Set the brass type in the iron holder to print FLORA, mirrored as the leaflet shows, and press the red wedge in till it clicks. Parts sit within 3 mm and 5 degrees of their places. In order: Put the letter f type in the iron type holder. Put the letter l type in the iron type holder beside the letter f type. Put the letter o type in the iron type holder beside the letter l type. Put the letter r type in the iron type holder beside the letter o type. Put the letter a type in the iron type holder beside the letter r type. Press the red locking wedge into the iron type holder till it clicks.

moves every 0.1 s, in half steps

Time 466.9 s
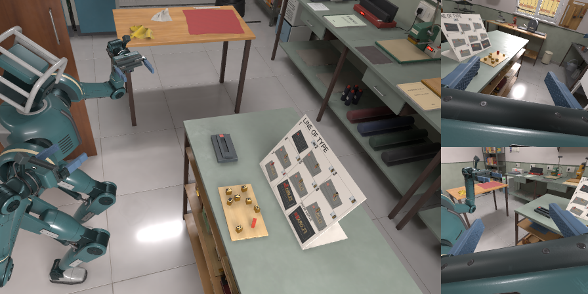C544 R409683425546506589587478456110e360749360 L438691538558507419419502442110e392757604

hold
R500496500 L500498500
R500488500e500488500 L500488500e500488500
R500476500e500476500 L500476500e500476500
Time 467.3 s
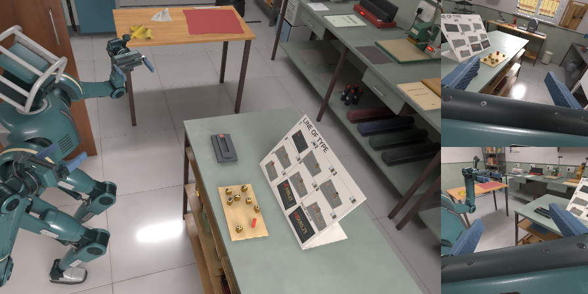C544 R409681425546506589587478456110e360748360 L438689538558507419419502442110e392756604

R500466500e498466500 L500466500e498464500
R500456500e502456500 L500456500e500456502
R500448500e504448497 L500448500e504448501
R500448500e504448497 L500448500e504448501
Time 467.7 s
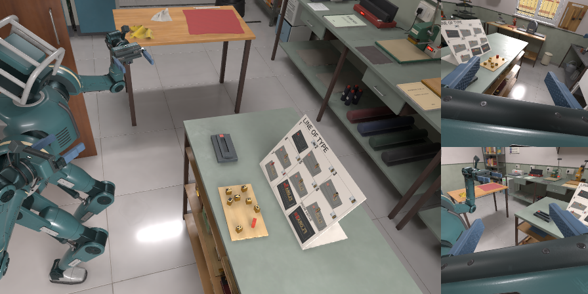C544 R409671425546507589587478456110e360738360 L438679538558507419419502442110e392747604

R500454500e500454500 L500454500e502454500
R500454500e500456500 L500454500e500456500
R500456500e500456500 L500454500e500456500
R500456500e500456500 L500456500e500456500
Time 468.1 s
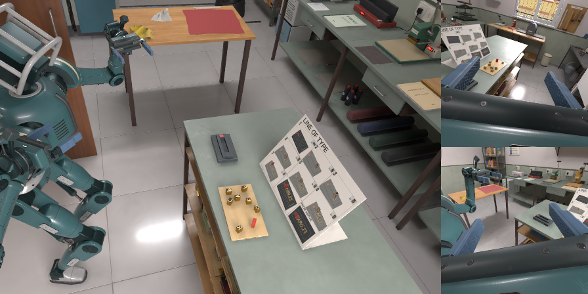C544 R409662425546507589587478456110e361728359 L438669538558507419419502442110e393737604

R500456500e500456500 L500456500e500456500
R500454500e500456500 L500456500e500456500
R500460500e498460500 L500460500e498460500
R500462500e498462500 L500460500e498460500
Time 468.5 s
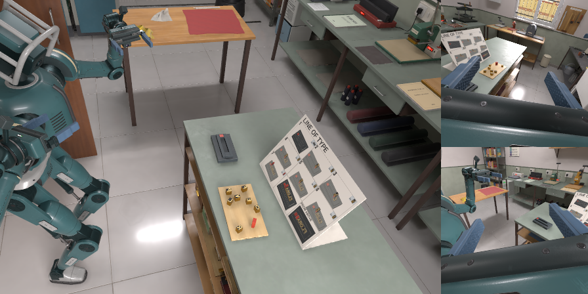C544 R409653425546507589587478456110e361719359 L438660538558507419419502442110e392728604

R500460500e500460500 L500460500e500460500
R500460500e500460500 L500460500e500460500
R500458500e500458500 L500460500e500460500
R500460500e500460500 L500460500e500460500
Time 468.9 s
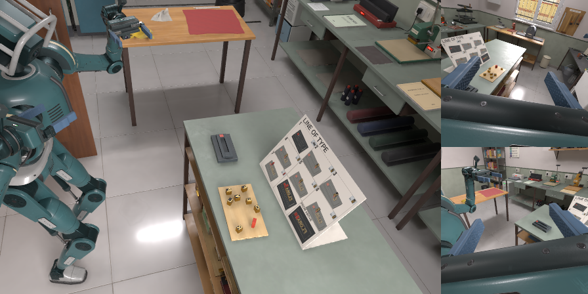C544 R409644425546507589587478456110e360711359 L438652538558507419419502442110e392719604

R500460500e500462500 L500460500e500462500
R500462500e500462502 L500462500e500462498
R500466500e496466503 L500466500e495466497
R500476500e495476505 L500476500e493476497
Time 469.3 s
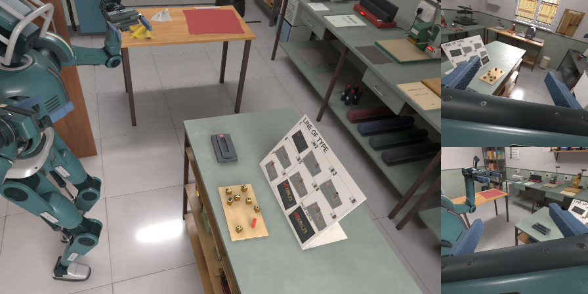C544 R409636425546506589587478456110e360703360 L438644538558507419419502442110e392711604

R500488500 L500488500
hold
hold
hold
hold
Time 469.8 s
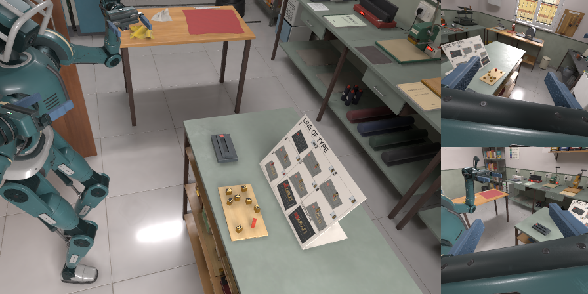C544 R409636425546506589587478456110e360701360 L438643538558507419419502442110e392710604

hold
B503498499
B511494497
B522488495
B532482492
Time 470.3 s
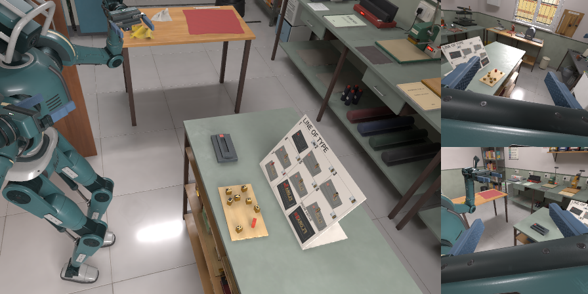C544 R413635423547506588587477456110e364701358 L442643535558507419418502442110e397710601

B541476490
B547472488
B553469487
B556468486
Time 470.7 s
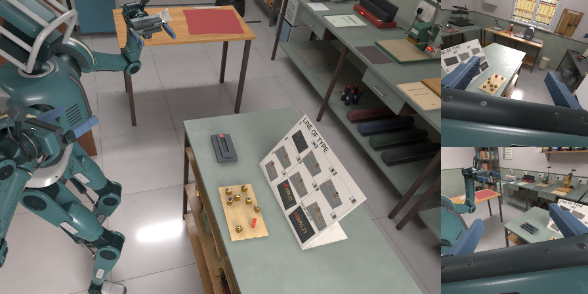C544 R428636413549506587585478453110e379701348 L461643524555507417417502445110e421710590

B559466485
B558466485
B557467485
B552470487
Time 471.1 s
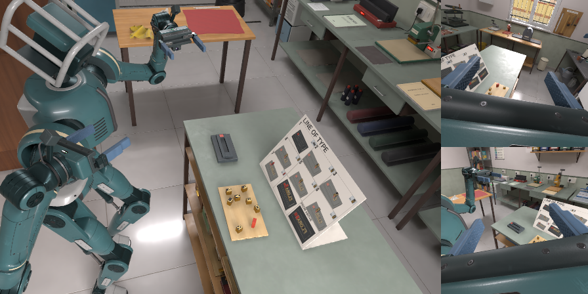C544 R454636395553506584583478449110e399701334 L492643504551507414414502449110e451710574

B546474488
B538478490
B530482492
B520488495
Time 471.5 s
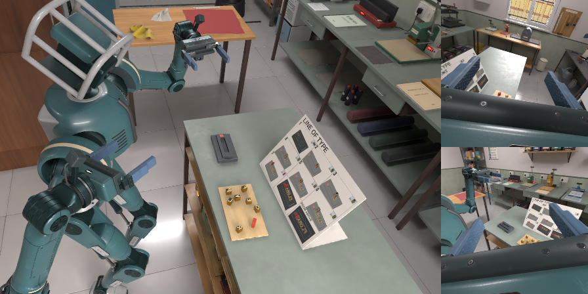C544 R469636383556507583582478447110e412701324 L510643491549508413413502451110e471710562

B510494498
hold
hold
hold
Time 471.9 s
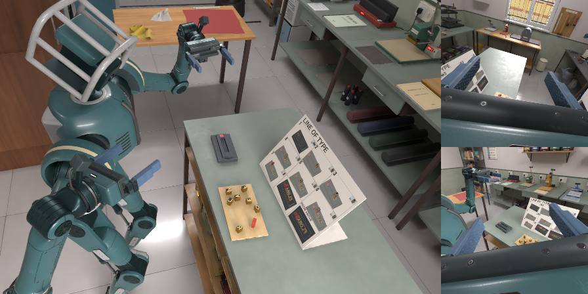C544 R470636382556506583581478446110e414701323 L512643490548507413412502452110e474710561

hold
L502500499
hold
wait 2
E504502
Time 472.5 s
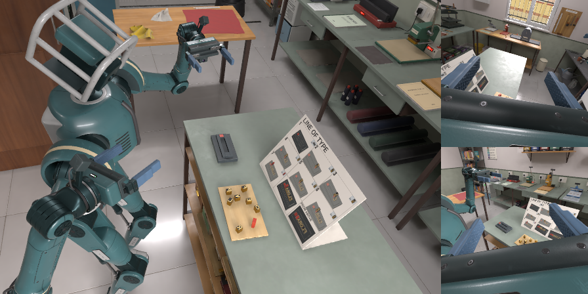C544 R470636381556506582581478446110e414701322 L512643490548507413412502452110e474710561

E524511
E554524
E584538
E600545
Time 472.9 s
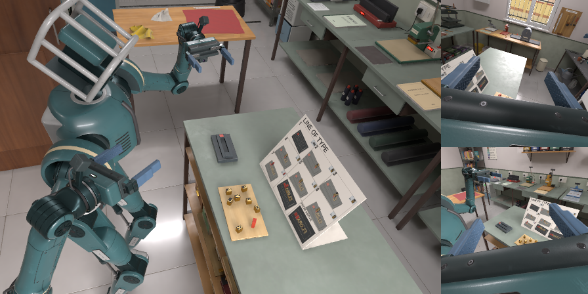C544 R470636381556506582581478446110e414701322 L512643490548507413412502452110e474710561

E596543
E571532
hold
hold
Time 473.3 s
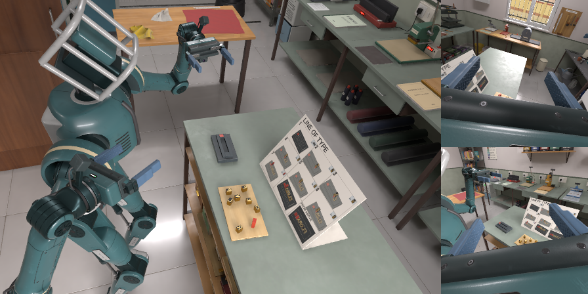C544 R470636381556506582581478446110e414701322 L512643490548507413412502452110e474710561

hold
hold
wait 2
L500502500500500500460
L502506498502500500460
